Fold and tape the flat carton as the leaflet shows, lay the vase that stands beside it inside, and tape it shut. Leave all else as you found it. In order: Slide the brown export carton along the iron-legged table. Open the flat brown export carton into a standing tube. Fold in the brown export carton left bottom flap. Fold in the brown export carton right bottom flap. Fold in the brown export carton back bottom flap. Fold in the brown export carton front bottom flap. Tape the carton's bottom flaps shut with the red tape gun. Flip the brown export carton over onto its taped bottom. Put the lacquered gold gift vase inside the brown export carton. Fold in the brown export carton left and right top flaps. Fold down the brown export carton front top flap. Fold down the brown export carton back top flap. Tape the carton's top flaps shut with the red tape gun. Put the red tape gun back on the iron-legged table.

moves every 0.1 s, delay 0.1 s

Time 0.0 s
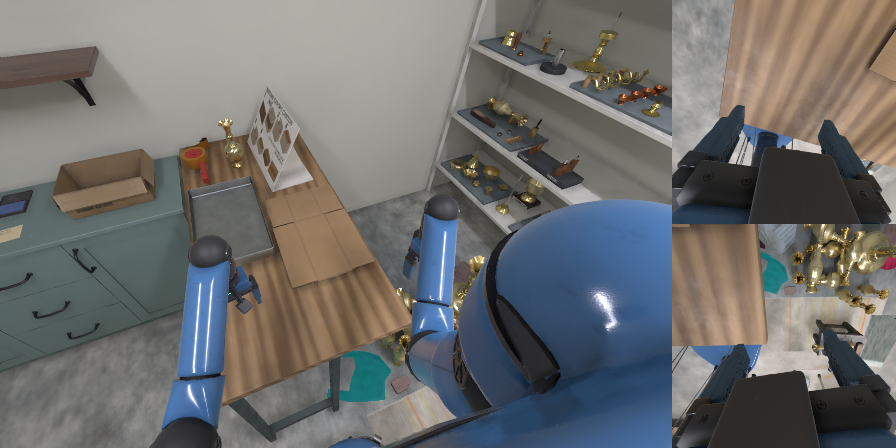C548 R561684376500600500585500553094e545650301 L438679341500600500585500553094e444640263 E468548

hold
R500503500 L500502500
R500509500e500509500 L500509500e500509500
R500517499e500518500 L500518500e500518500
R500523500e500522499 L500523500e500522499
R500524500e500521499 L500524500e500521499
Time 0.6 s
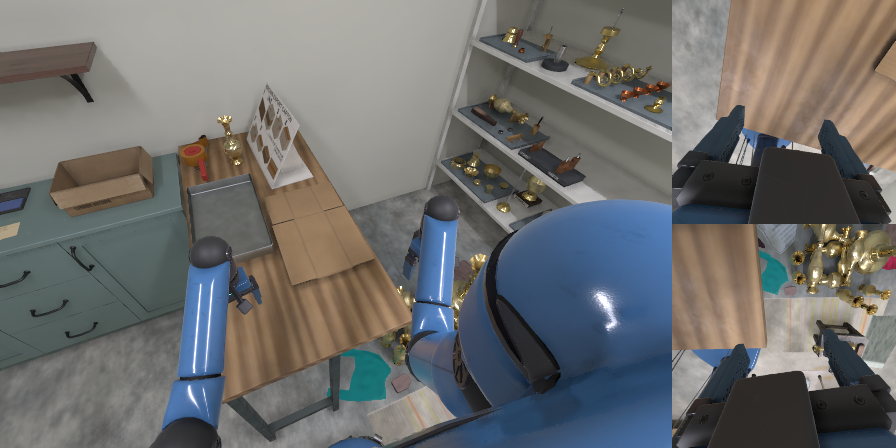C548 R561684376500600500585500553094e545648301 L438679341500600500585500553094e444639264 E468548

R500522500e500520499 L500522499e500521499
R500516500e500520501 L500516499e500520501
R500507500e500514502 L500507500e500514502
L500501500
hold
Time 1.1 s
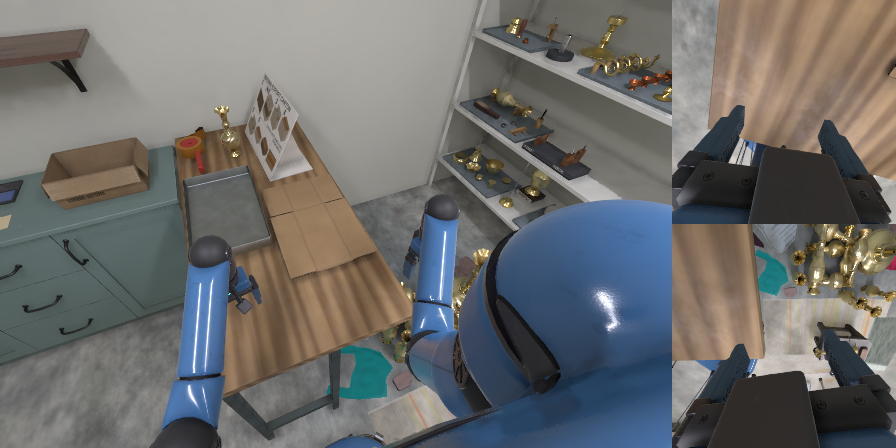C548 R561683376500600500585500553094e545649301 L438678341500600500585500553094e444640263 E468548

hold
hold
E501500
E514506
E542519
E574533
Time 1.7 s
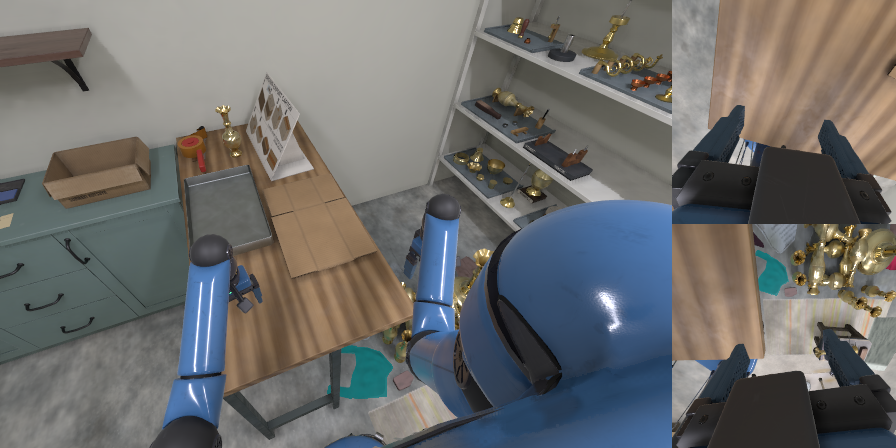C548 R563684375500600500586500552094e546649301 L440678341500600500586500552094e444640264 E469548

E597543
E601544
E584537
E552523
hold
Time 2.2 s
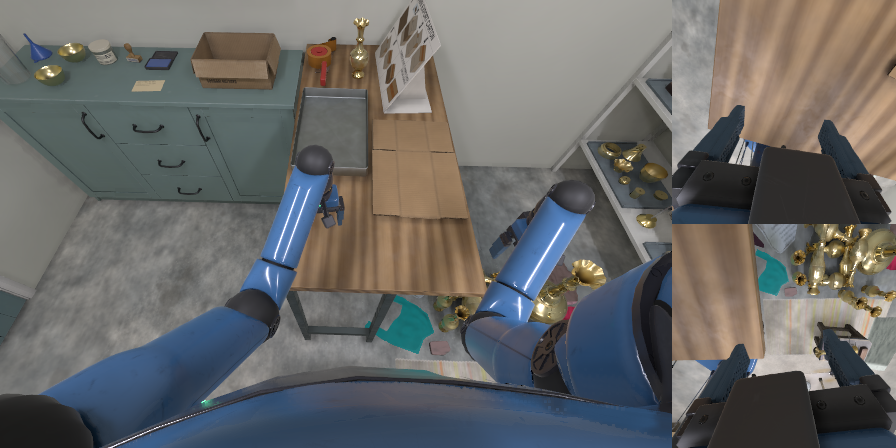C560 R620680335500600500600500508094e572646276 L495675360500600500600500508094e465637289 E495560

hold
hold
hold
hold
hold
R494501517502500500500
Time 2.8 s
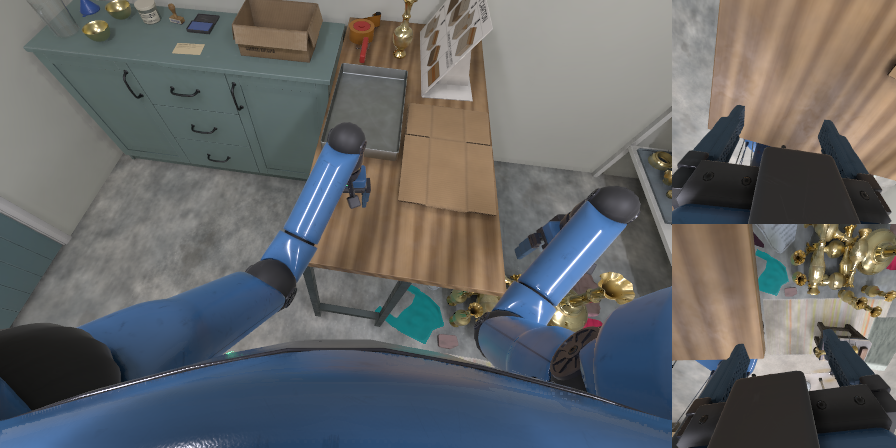C562 R628679325500600500600500500094e576645270 L506674360500600500600500500094e469636292 E500562

R488502535504500501500
R484502545505500501500
R480502549505501501500
R477502552505502501500
R475502553505502501500
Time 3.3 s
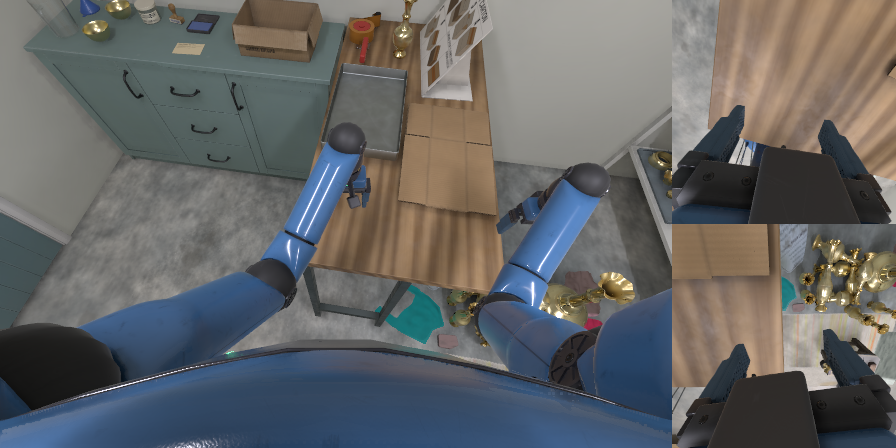C562 R620681346498600507600502499094e576643278 L506674360500600500600500500094e469636292 E500562

R473501553504503500500
R472501553504503498500
R470500552505503497500
R469499550505504498500
R469498546506505498500
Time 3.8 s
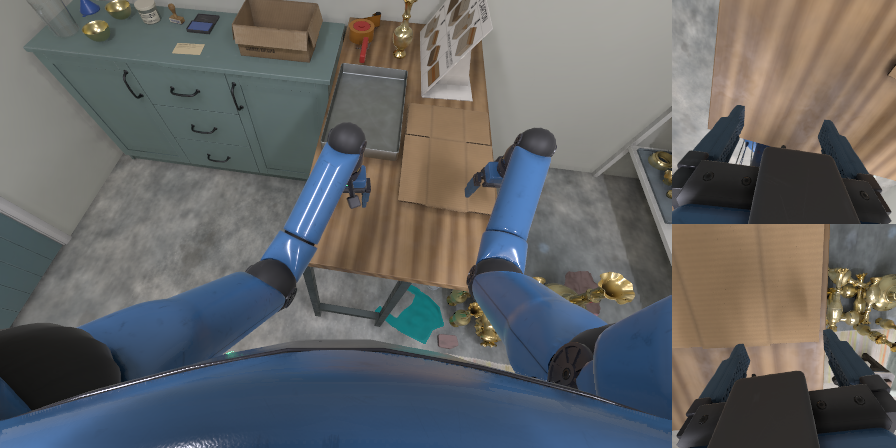C562 R605682375501599514600500493094e574637292 L506674360500600500600500500094e469636292 E500562

R470498542507505499500
R472498536506504500500
R475498529505504500500
R485498517504502500500
hold
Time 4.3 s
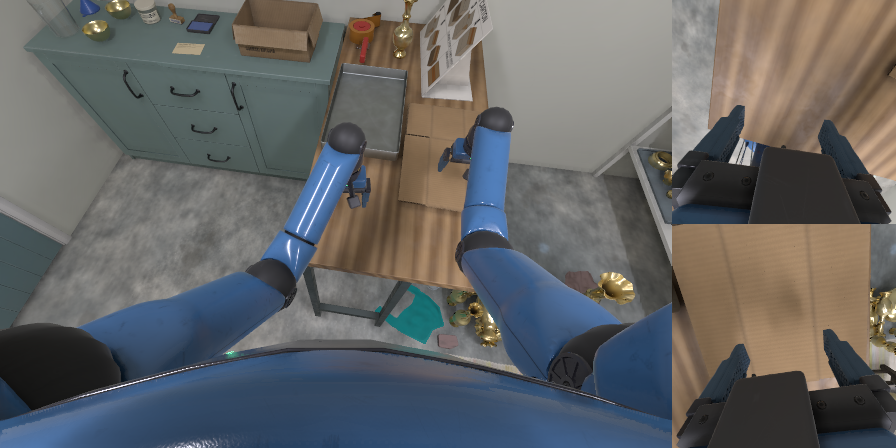C562 R590681395504597523599499485094e568630304 L506674360500600500600500500094e469636292 E500562

hold
R501500499
hold
R500500500
R499508501
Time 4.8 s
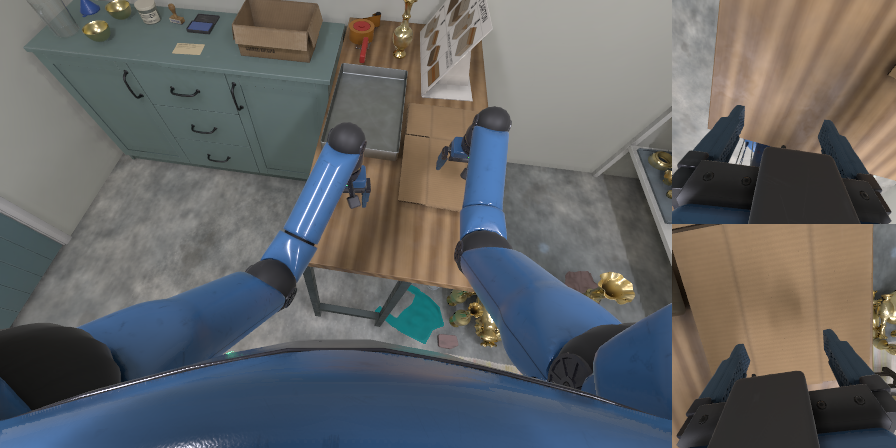C562 R590681396504597524599500485094e568630304 L506674360500600500600500500094e469636292 E500562

R497522501
R496530500
R497529500500501501500
R498523501
R499519500
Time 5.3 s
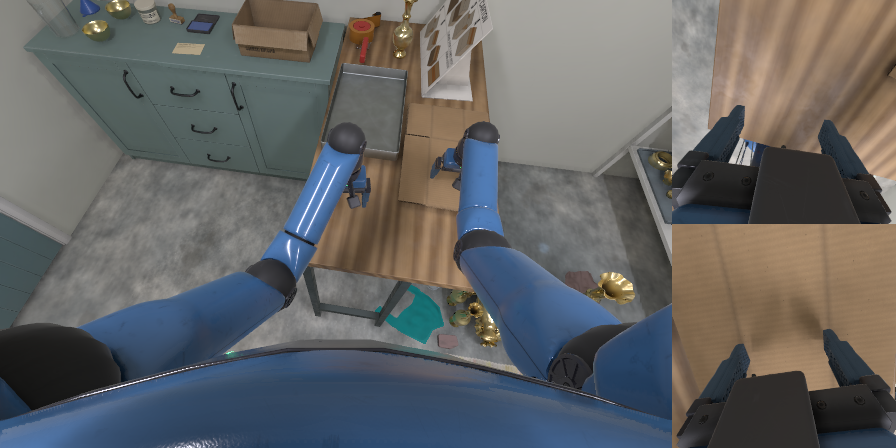C562 R588694396503597524599501484094e567630304 L506674360500600500600500500094e469636292 E500562

R497513492
R495505479
R493505467
R494505463
R494504463
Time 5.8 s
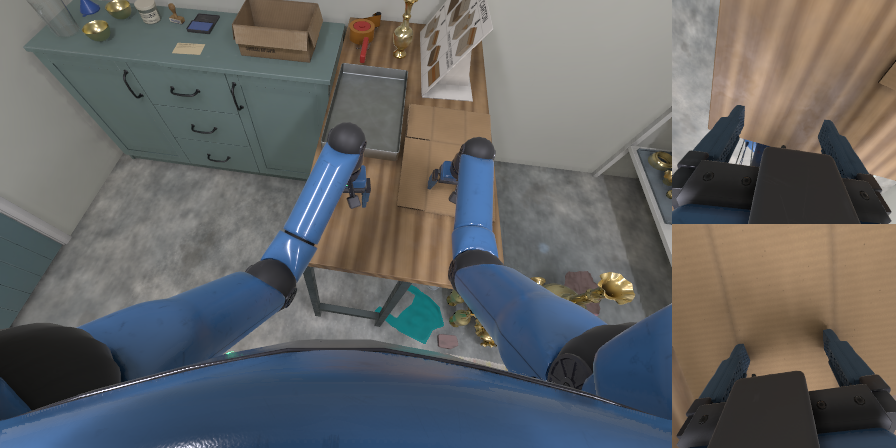C562 R586697387504597525599500485094e566636297 L506675360500600500600500500094e470636292 E500562

R493504463
R493504464
R493504464
R494504464
R494504464
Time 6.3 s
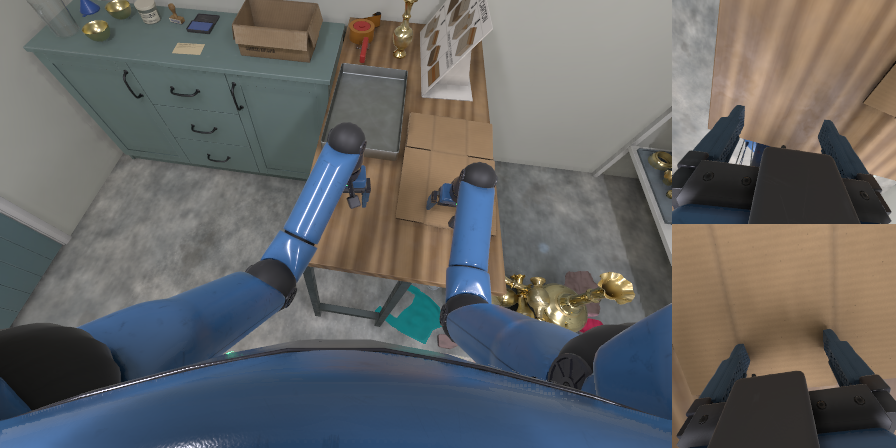C562 R583697369504597526599500485094e561645278 L506675360500600500600500500094e469636292 E500562

R493503463
R493503463
R493503464
R493503464
R493503464
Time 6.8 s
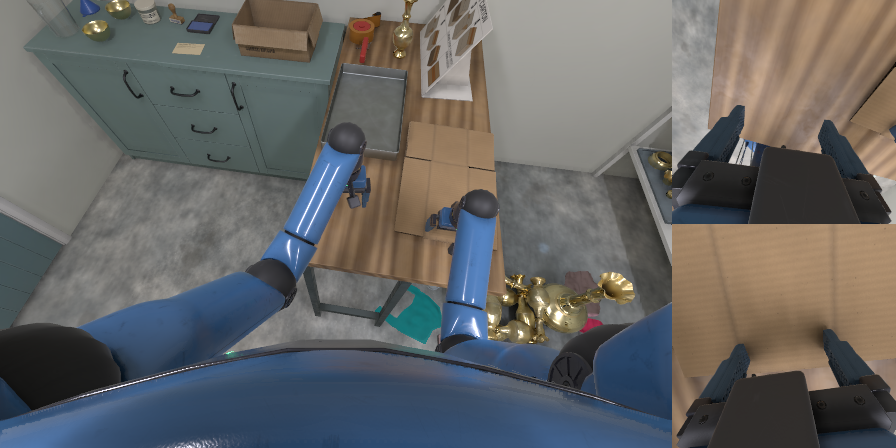C562 R579698350504597525599500485094e557650261 L506674360500600500600500500094e469636292 E500562

R493502464
R493502464
R494502465
R493502465
R493500466
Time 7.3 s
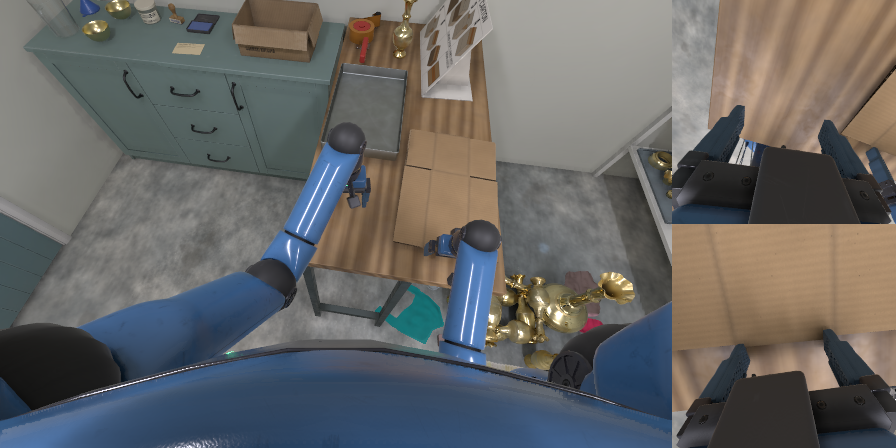C562 R576698332504597525599500485094e552651242 L506674360500600500600500500094e469636292 E500562

R495499474
R498499488
hold
hold
hold
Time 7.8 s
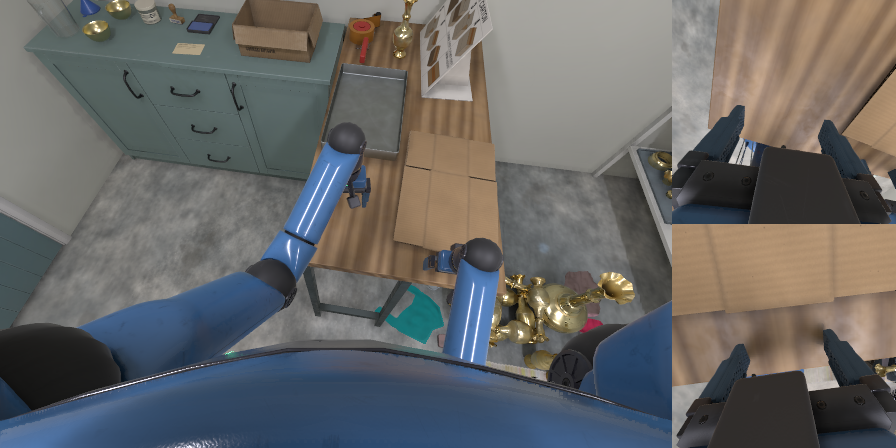C562 R574698323503597524599501484094e549650233 L506674360500600500600500500094e469636292 E500562

hold
R500492502
R501485507
R503485517
R505490527500501500500
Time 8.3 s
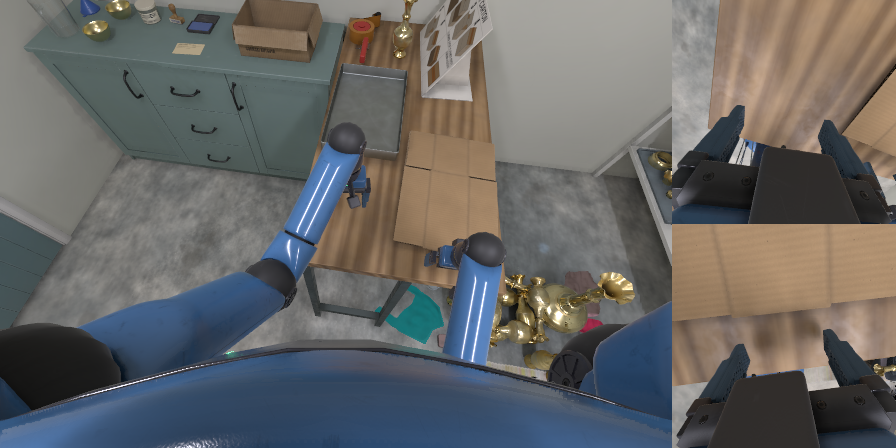C562 R575694326503597525599501484094e550650235 L506674360500600500600500500094e469636292 E500562

R507495536
R509499541500501500500
R509499544
R508499544500501500500
R508501540
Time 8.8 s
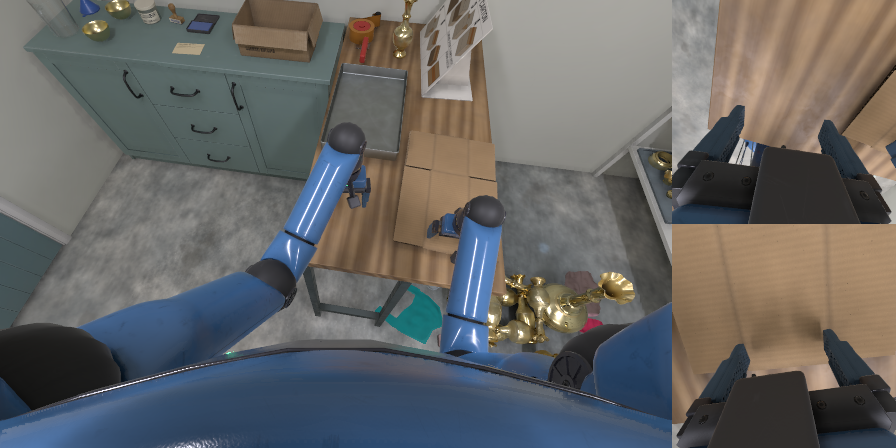C562 R579692347504597524598501483094e555651254 L506674360500600500600500500094e469636292 E500562

R507504533500501500500
R504508524
R502510515
R501512506
R501512501
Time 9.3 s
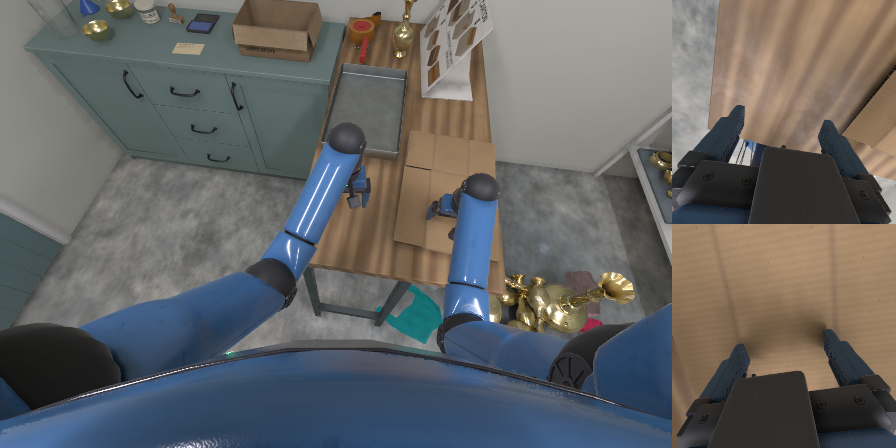C562 R581696361504597524598501481094e559648269 L506675360500600500600500500094e469636292 E500562

R500508499501500500500
R500508499
hold
hold
R498508490
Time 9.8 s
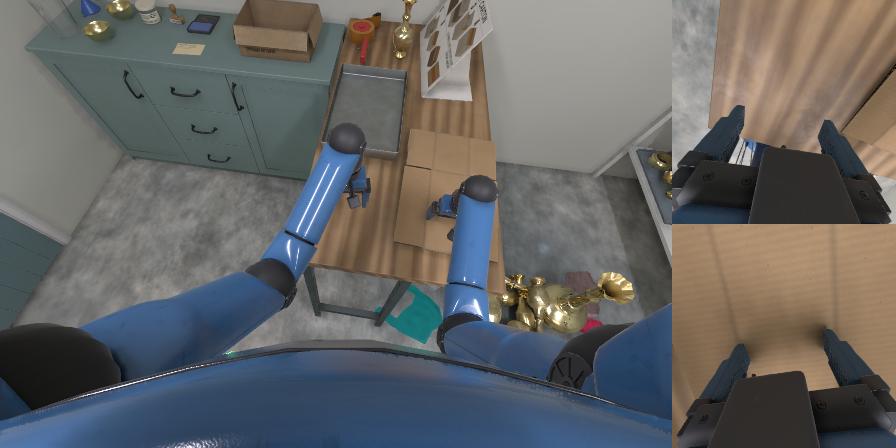C562 R582697362505597525598500481094e560648270 L506674361500600500600500500094e470636293 E500562

R496508481
R495509474
R495509472498499501500
R495509472
R494509473
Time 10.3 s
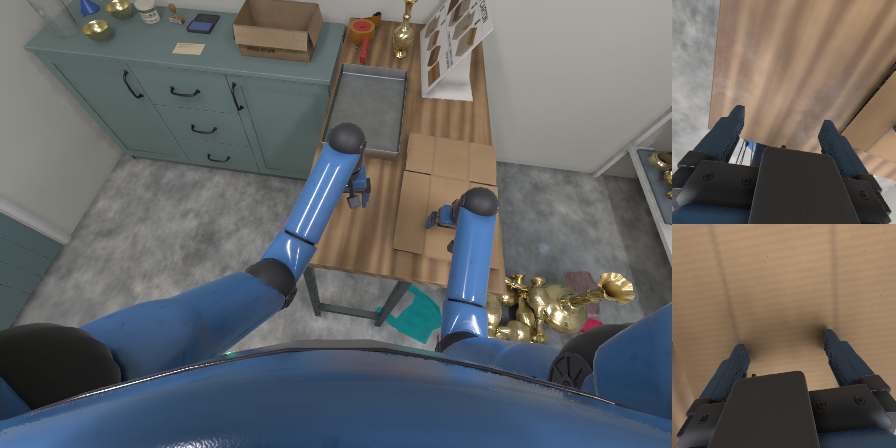C562 R580697353505596526598500482094e558650262 L506674360500600500600500500094e470636292 E500562

R494508473
R495508473
R495508473498499501500
R495508473
R494508473
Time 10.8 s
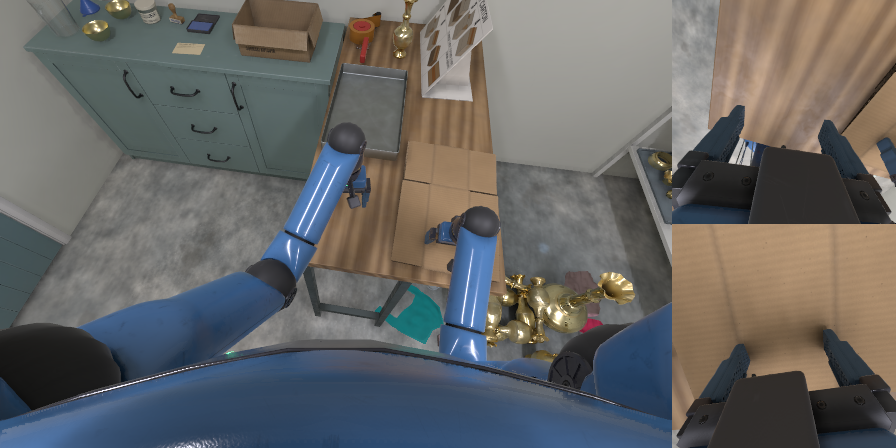C562 R578697341505596526599500484094e555651250 L506675360500600500600500500094e470636292 E500562

R494508472
R495508473498500501500
R495508475
R497508482498500501500
hold
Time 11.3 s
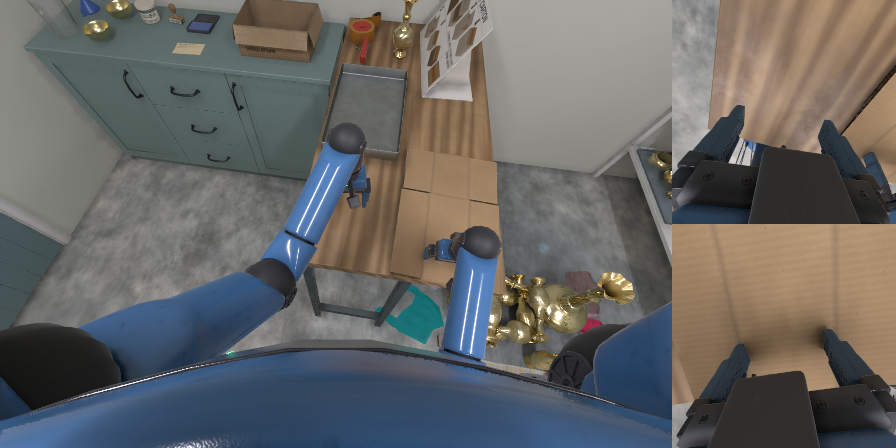C562 R575697330504596526599500484094e551651239 L506674360500600500600500500094e470636292 E500562

hold
hold
R497507488
R496507481
R495508477
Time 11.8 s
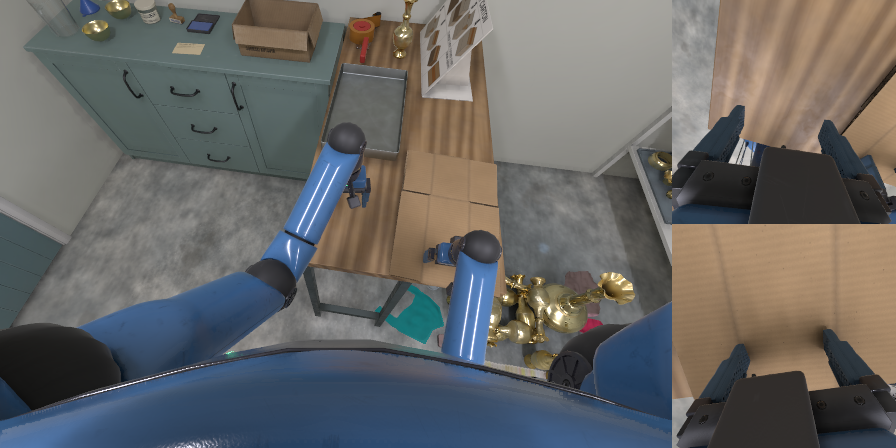C562 R574697327504596526599500484094e551650236 L506675360500600500600500500094e470636292 E500562

R495506478
R496498485
R498487495
R501474504
R502468507
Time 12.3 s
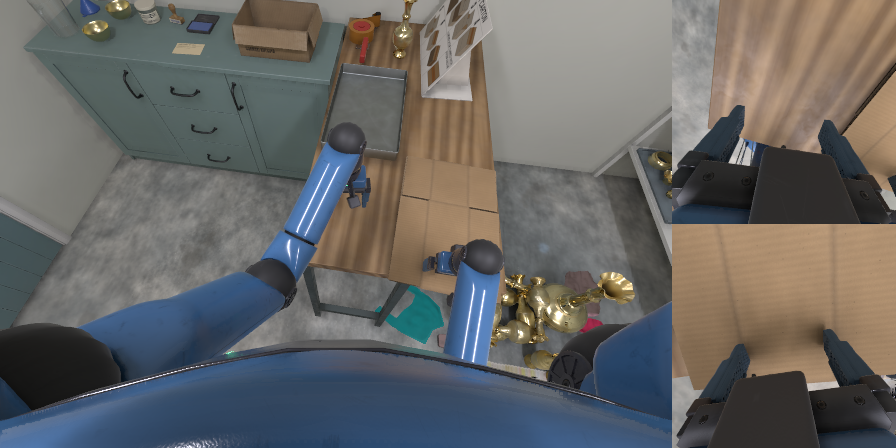C562 R573693321504597525599500484094e549649230 L506674360500600500600500500094e469636292 E500562

R501464509
R501464510
R501477507
hold
hold
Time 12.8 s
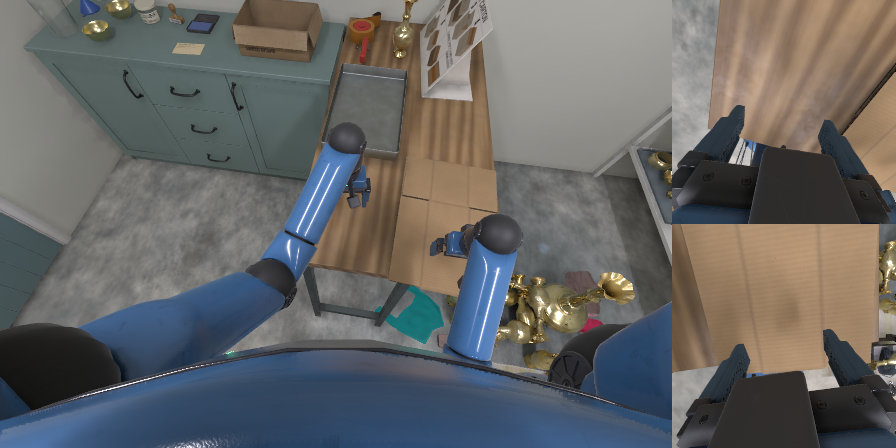C562 R574678325504597525599500484094e551651239 L506674360500600500600500500094e469636292 E500562

hold
hold
B500504497
B501510491
B502518484
B503525478
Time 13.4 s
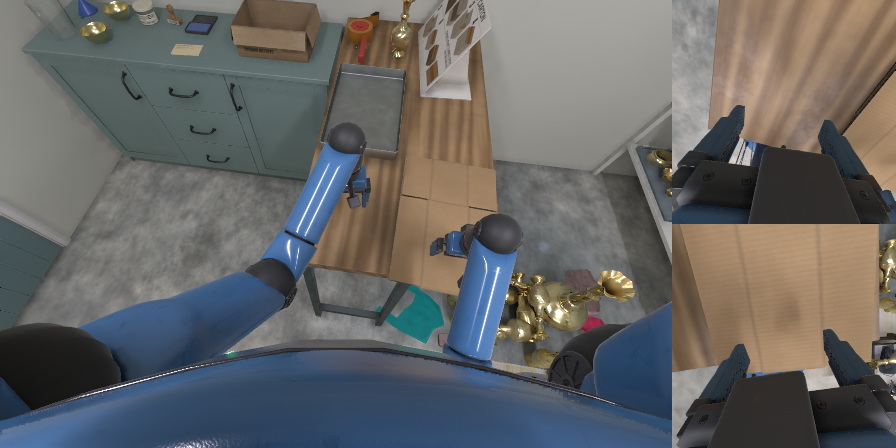C562 R573678325503597525599501484094e550651239 L505674360500600500600500500094e468636292 E500562

B503533472
B504539466
B505545461
B506550456
B506554451
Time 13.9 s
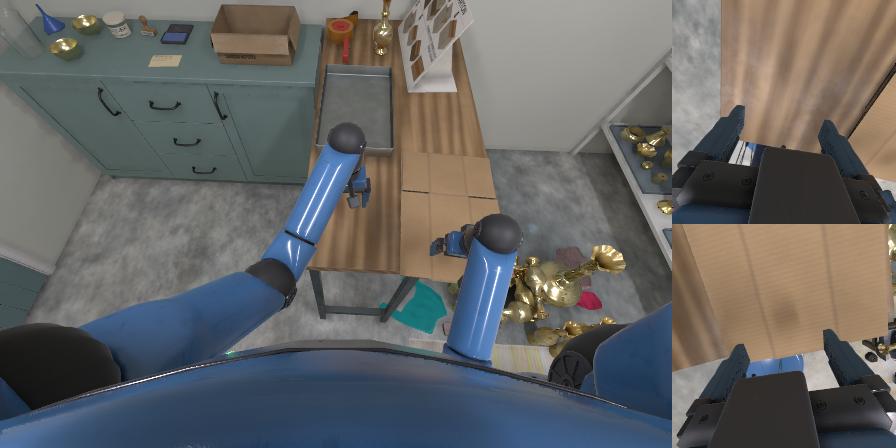C562 R573678325503597525599501484094e551651240 L505674361500600500600500500094e469636292 E500562

B507558448
B508562445
B509565443
B509567441
B509568440
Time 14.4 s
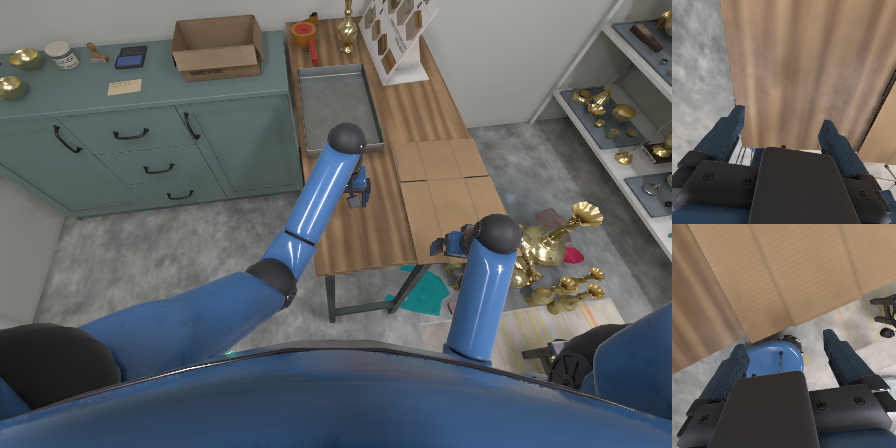C562 R573678325503597525599501484094e551651240 L505674361500600500600500500094e469636293 E500562

B509568439
B509568440
B509566441
B509564443
B508561446
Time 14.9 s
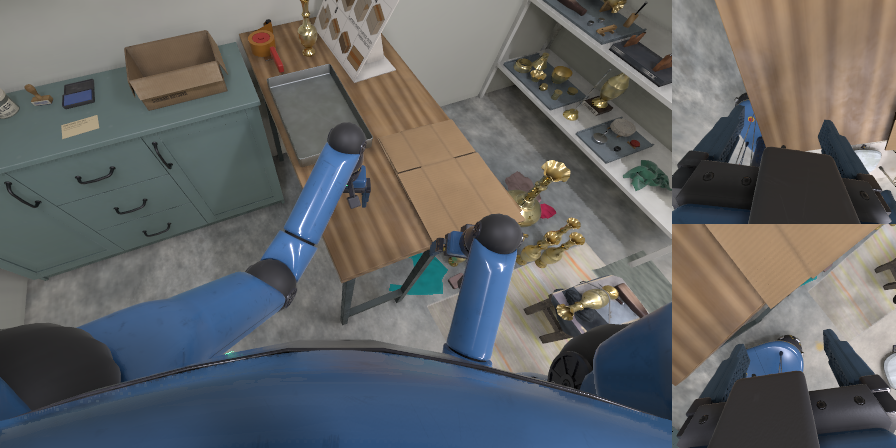C562 R574678325504597525599500484094e551651240 L506674361500600500600500500094e470636292 E500562

B507557450
B506552453
B505547458
B504542463
B504536469
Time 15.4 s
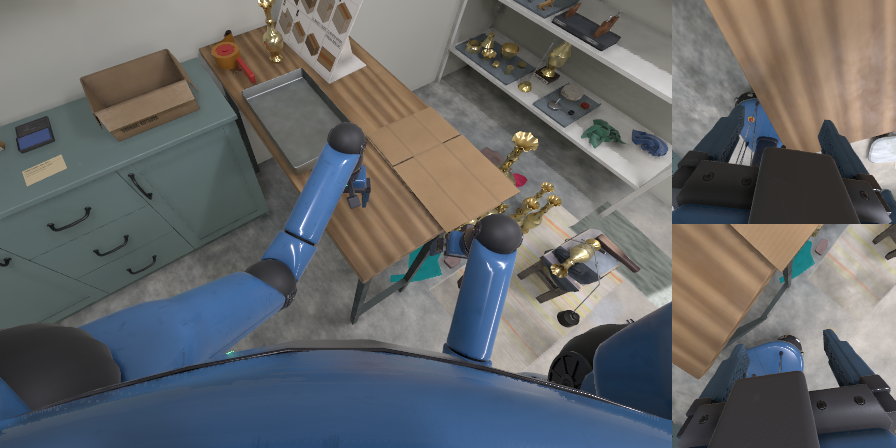C562 R574678325504597525599500484094e552651239 L506674360500600500600500500094e470636292 E500562

R501500500 B503529474
B502522480
B501515487
B501508493
B501504496
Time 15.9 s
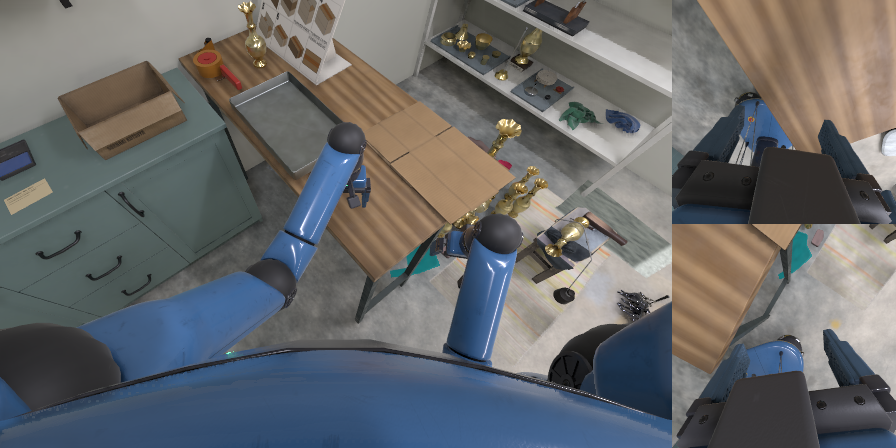C562 R574678325504597525599500484094e552651239 L506674360500600500600500500094e470636292 E500562

B504506491
B508513482
B512521472
B515529464
B519535455
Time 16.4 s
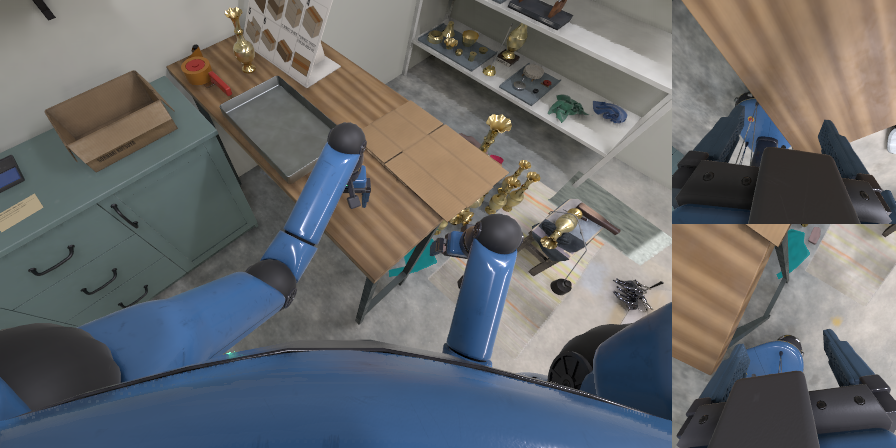C562 R573678325503597525599501484094e550651240 L505674361500600500600500500094e468636293 E500562

B523540447
B526544440
B529548435
B532552430
B534555425
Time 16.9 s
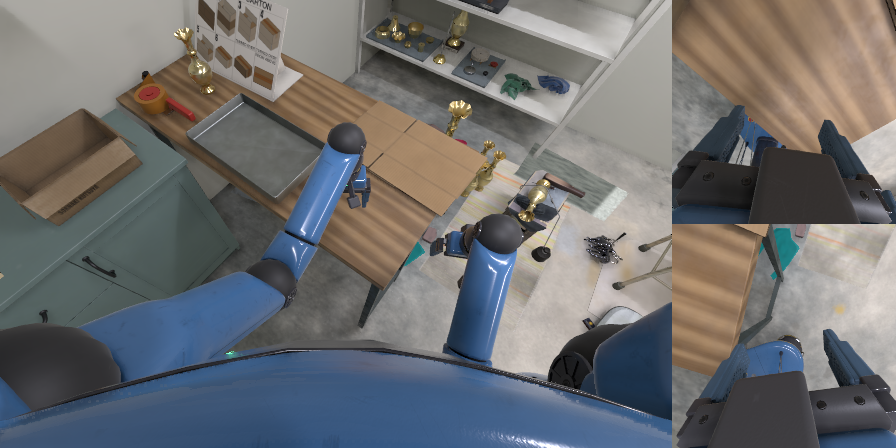C562 R573678325503597525599501484094e551651240 L505674361500600500600500500094e469636293 E500562

B535556422
B536558421
B536559421
B535558421
B535556422
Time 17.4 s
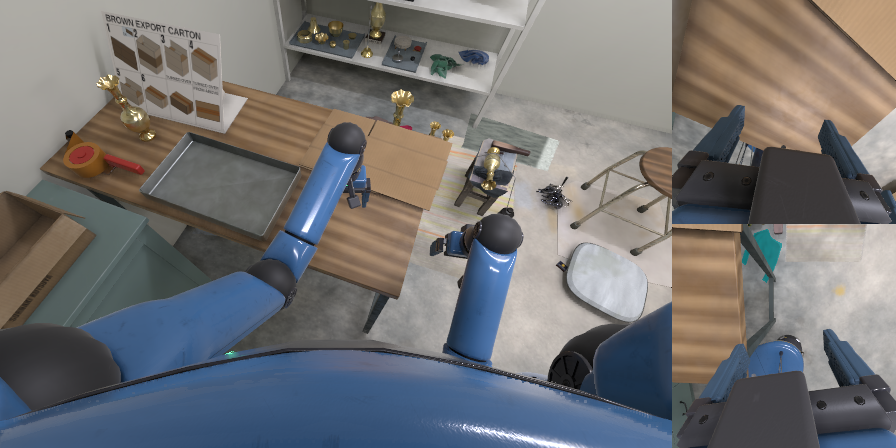C562 R574678325504597525599500484094e552651240 L506674361500600500600500500094e470636292 E500562

B533554425
B532552429
B529549434
B526545440
B523540446
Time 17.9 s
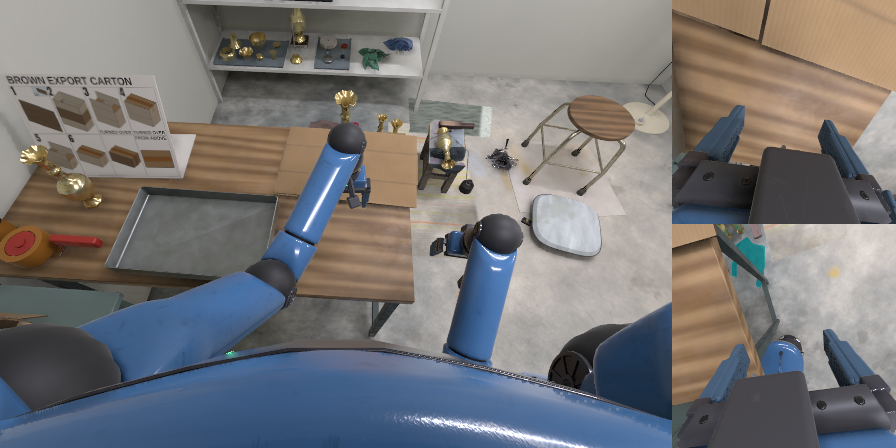C562 R574678325504597525599500484094e552651239 L506674360500600500600500500094e470636292 E500562

B520534454
B516528462
B512521471
B508515480
B504508490
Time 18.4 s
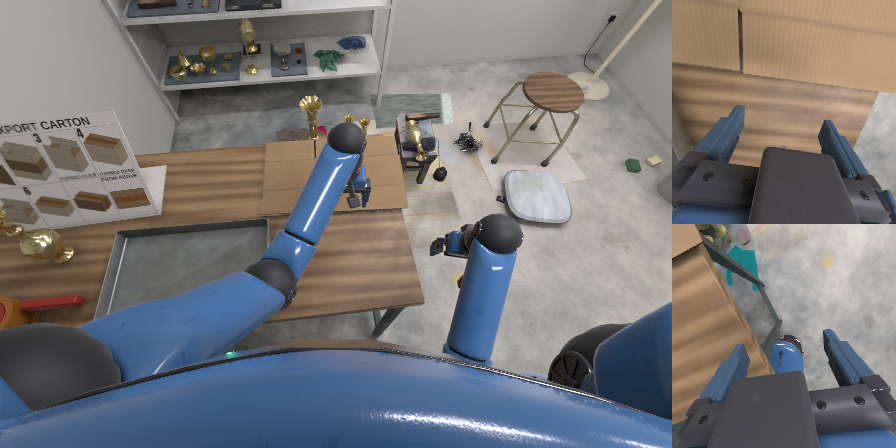C562 R574678325504597524599500484094e552651239 L506675360500600500600500500094e470636292 E500562

hold
hold
hold
hold
hold
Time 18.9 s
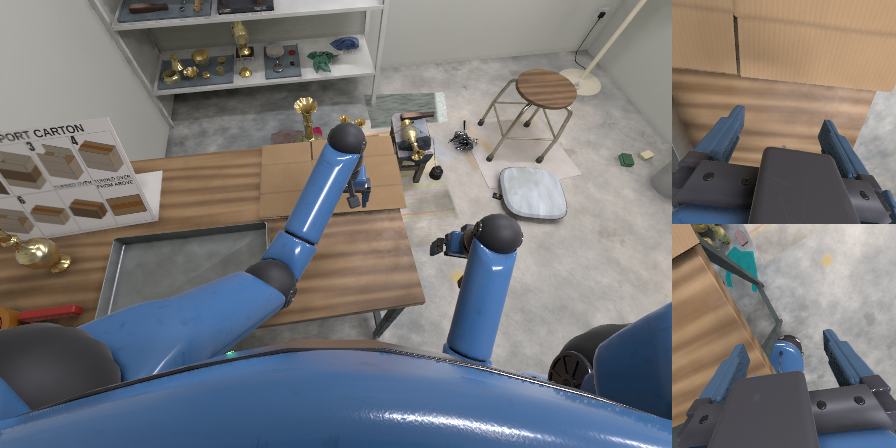C562 R573678325504597525599501484094e551651240 L505674360500600500600500500094e469636292 E500562

hold
hold
hold
hold
R495499506501492497500 L495502500500500500478
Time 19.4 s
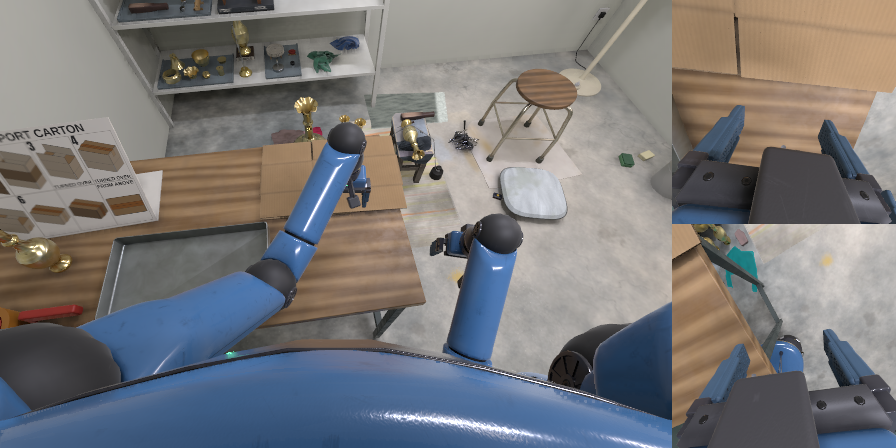C562 R574678325504597525599500484094e551651239 L506674360500600500600500500094e469636292 E500562

R489499512501484493500 L488505501500499500500
R484499516501479491500 L484506501501499500500
R481499518502476490500 L483506501501499500500
R478500520503474490500 L482507500501499500500
R475501522504473490500 L480508500501499500500
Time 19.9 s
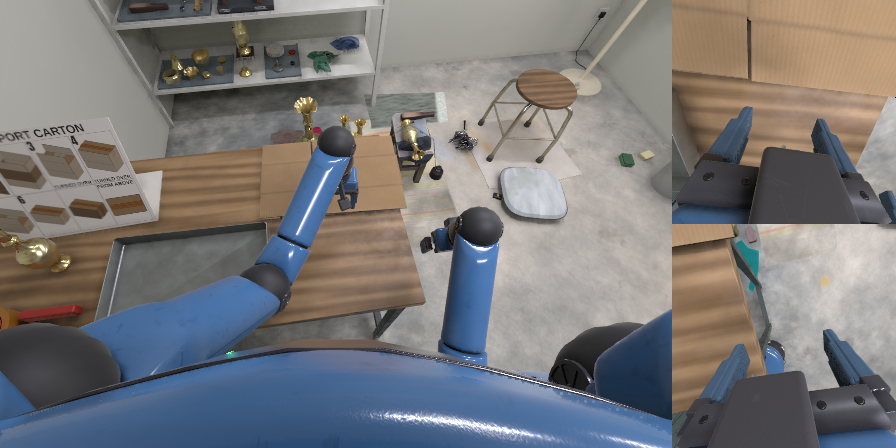C562 R567678332508596528598488514094e553651241 L500677361500600501600500501072e466638290 E500562

R472502524506472489500 L479508499501499500500
R470502525507472488500 L479507499501498500500
R468502526508473488500 L479507499
R467502527510473487500 L479507498501499500500
R468502527513474486500 L480507497501498500500
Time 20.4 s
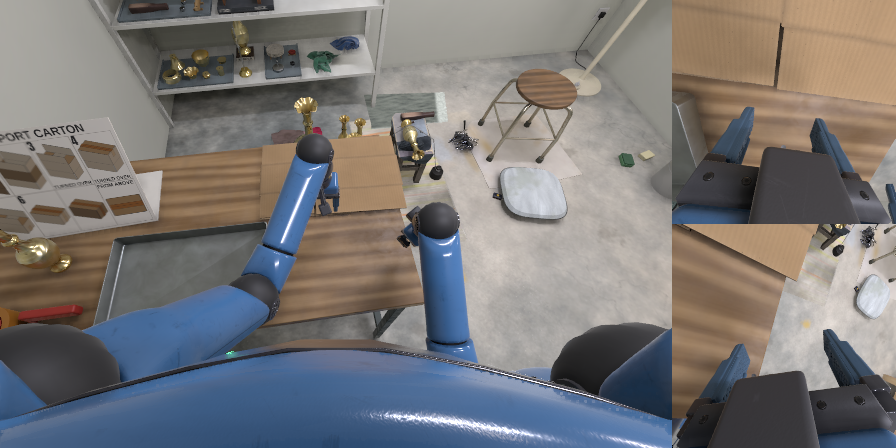C562 R552679345510590543573464558094e554651244 L488681361500600502600500504072e460641287 E500562

R468502525514475486500 L481507497
R469502522513476487500 L482506497501499501500
R469503521513476488500 L483506497501499501500
R471504518513478488500 L485506497501499500500
R474505515512480489500 L486504498501499500500
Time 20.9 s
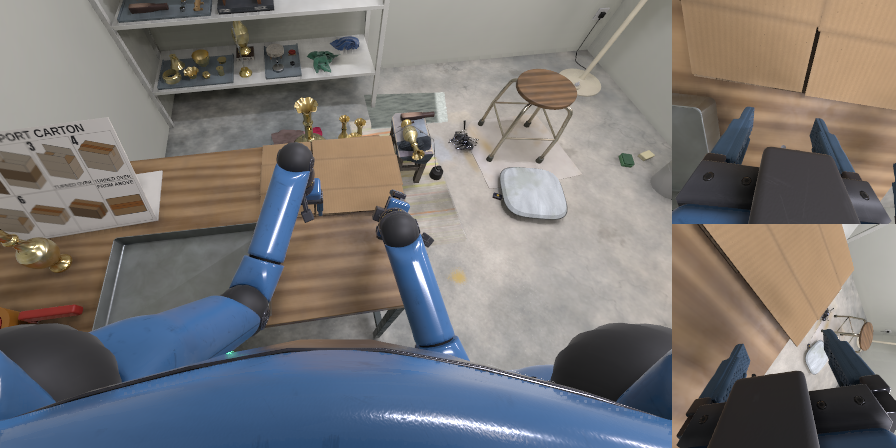C562 R534681359505574567527434570094e555651245 L478685359500600504600500506072e456644282 E500562

R477506511510482491500 L488503497
R481505508509485493500 L491503497
R489503504505491496500 L495502499500499500500
hold
hold
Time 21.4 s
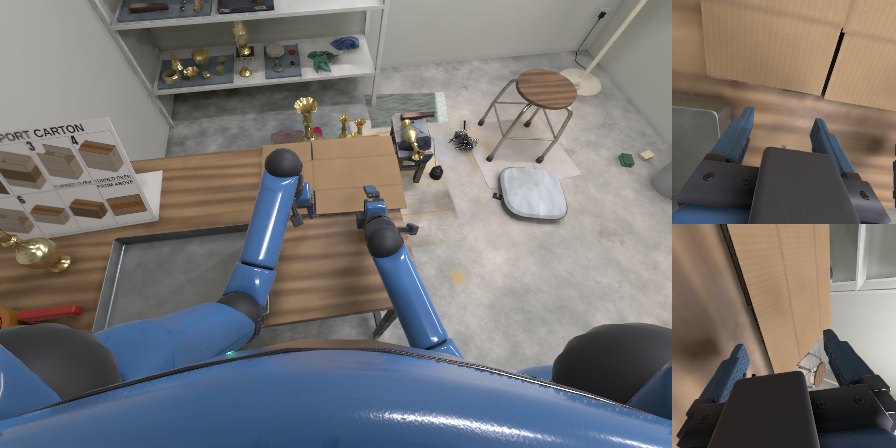C562 R523683365495562578495421562094e555651244 L472687358500600505600500507072e454645279 E500562

hold
R500504506 L500508500
R499508512501500500500 L499517501
R499509513 L499521501
R499509512 L499519502501500501500
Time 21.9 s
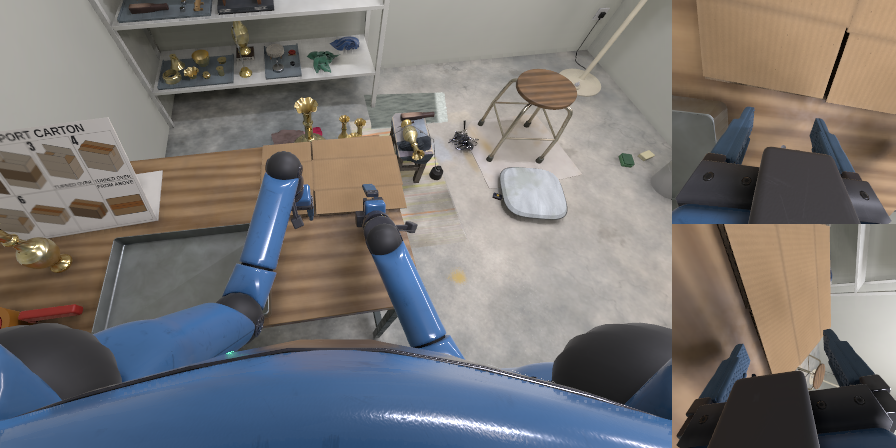C562 R522685367494561579495421561094e554651247 L472691358500600505600500508072e453645279 E500562

R500508510 L500514502
R500506508 L500509502
R500504505 L500505503
R500503503 L500502504
L499501505
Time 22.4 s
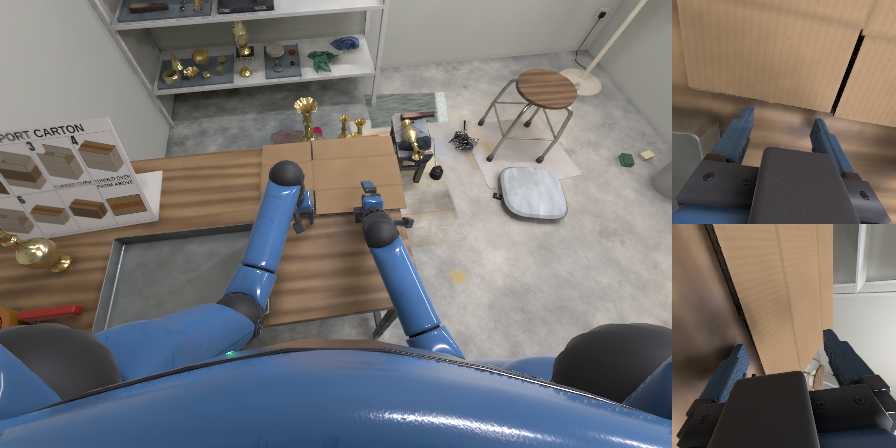C562 R522689372494561579495421561094e552651251 L472698360499600506600501508072e453645279 E500562

L499501506
L500502505
L500505502
L500506500
R500500501 L500506499
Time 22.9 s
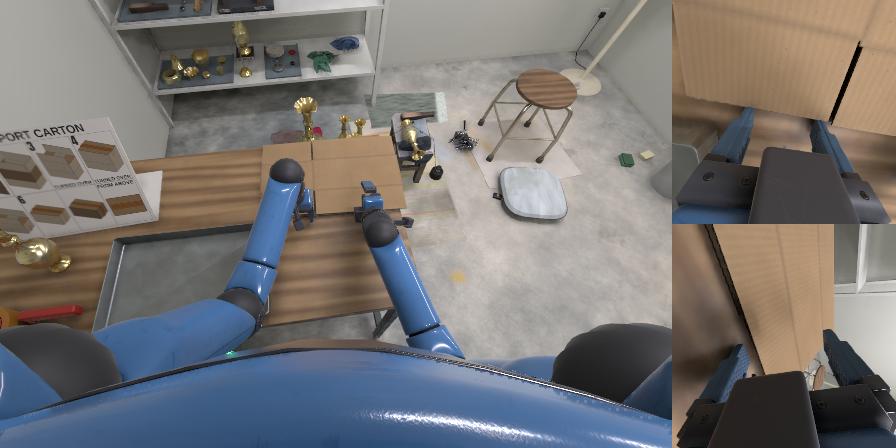C562 R522689373494561579495421561094e552651251 L472699362499600506600501508072e454644281 E500562

R499500505
R499500508
R499500510
R499499510
R500497506
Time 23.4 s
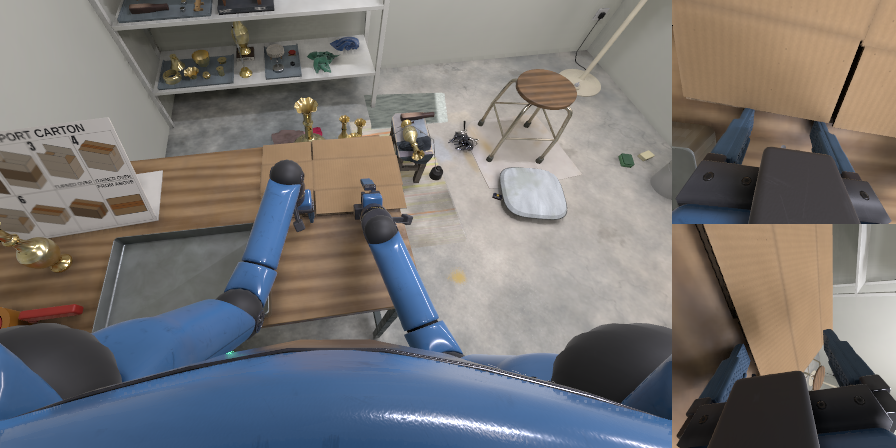C562 R522689376494561579495421561094e551651254 L472700362499600506600500508072e454645281 E500562

R500493502502501501500
R500490500506503501500 L500504499499501500500
R501488498510505500500
R501488497514507500500
R501489496516508500500
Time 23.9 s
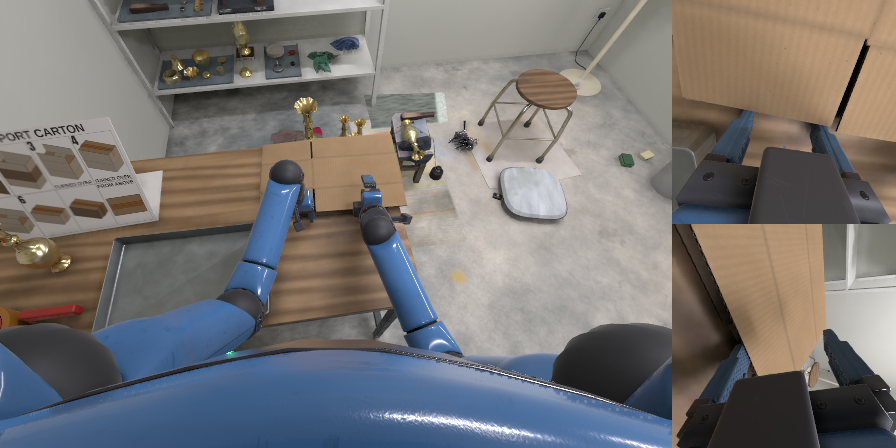C562 R522685376497555584498416555094e552651253 L472700362499600506600500508072e454645281 E500562

R500492495516508499500
R500495496516507499500
R500497498516506499500
R499498500516506499500
R498497507513504499500
